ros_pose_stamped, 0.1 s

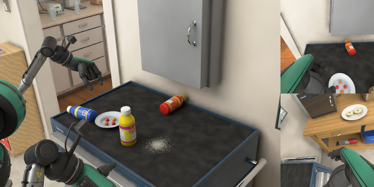R 471 -72 131, 46 68 -57, 56 -72 -41, 96, tips 15 -12 123, 21 106 124, 4 106 125, -13 107 122, -28 104 102. L 329 447 154, 42 -37 -83, -51 -85 12, 28, tips 15 -17 124, 15 -76 125, 7 -43 74, -10 -40 66, -21 -39 60. Camera 548 -636 663, -4 89 -46, 100 1 -7
right_pose: {position: {x: 0.4712, y: -0.0722, z: 0.1312}, orientation: {x: -0.864, y: -0.201, z: -0.339, w: 0.314}}
right_gripper: {position: 0.0960}
right_thumb: {thumb_x: 0.0149, thumb_y: -0.0120, thumb_z: 0.1231}
right_index: {index_x: 0.0211, index_y: 0.1056, index_z: 0.1242}
right_middle: {middle_x: 0.0039, middle_y: 0.1063, middle_z: 0.1253}
right_ring: {ring_x: -0.0125, ring_y: 0.1067, ring_z: 0.1216}
right_little: {little_x: -0.0281, little_y: 0.1044, little_z: 0.1022}
left_pose: {position: {x: 0.3289, y: 0.4472, z: 0.1542}, orientation: {x: 0.925, y: -0.238, z: 0.263, w: 0.134}}
left_gripper: {position: 0.0280}
left_thumb: {thumb_x: 0.0149, thumb_y: -0.0169, thumb_z: 0.1241}
left_index: {index_x: 0.0149, index_y: -0.0763, index_z: 0.1253}
left_middle: {middle_x: 0.0066, middle_y: -0.0435, middle_z: 0.0745}
left_ring: {ring_x: -0.0099, ring_y: -0.0401, ring_z: 0.0661}
left_little: {little_x: -0.0215, little_y: -0.0391, little_z: 0.0596}

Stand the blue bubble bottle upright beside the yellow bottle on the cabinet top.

right_pose: {position: {x: 0.4712, y: -0.0725, z: 0.1310}, orientation: {x: -0.864, y: -0.201, z: -0.339, w: 0.313}}
left_pose: {position: {x: 0.2881, y: 0.4812, z: 0.1393}, orientation: {x: 0.921, y: -0.230, z: 0.276, w: 0.149}}
left_gripper: {position: 0.0283}
left_thumb: {thumb_x: 0.0147, thumb_y: -0.0162, thumb_z: 0.1242}
left_index: {index_x: 0.0148, index_y: -0.0765, index_z: 0.1253}
left_middle: {middle_x: 0.0066, middle_y: -0.0435, middle_z: 0.0746}
left_ring: {ring_x: -0.0099, ring_y: -0.0399, ring_z: 0.0667}
left_little: {little_x: -0.0215, little_y: -0.0393, little_z: 0.0596}
